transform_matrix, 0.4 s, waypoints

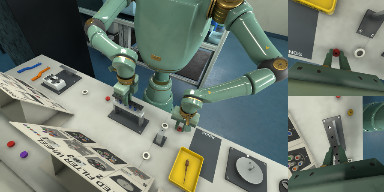R 454 21 144, -1 0 -100, -100 -1 1, 17. L 373 270 18, 0 -1 -100, 10 -100 1, 21. Base. Camera 809 280 642, -61 -31 -73, -50 87 5
right matrix: 0.008 -1.000 -0.006 0.454 -1.000 -0.008 0.005 0.021 -0.005 0.006 -1.000 0.144; gripper: 0.017
left matrix: 0.995 0.099 0.004 0.373 0.099 -0.995 -0.007 0.270 0.004 0.008 -1.000 0.018; gripper: 0.021
base: 0.000 0.000 0.000

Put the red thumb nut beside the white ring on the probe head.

right matrix: 0.013 -1.000 -0.006 0.455 -1.000 -0.013 0.005 0.021 -0.005 0.006 -1.000 0.132; gripper: 0.000
left matrix: 0.995 0.095 0.010 0.372 0.095 -0.995 -0.008 0.271 0.009 0.009 -1.000 0.018; gripper: 0.000
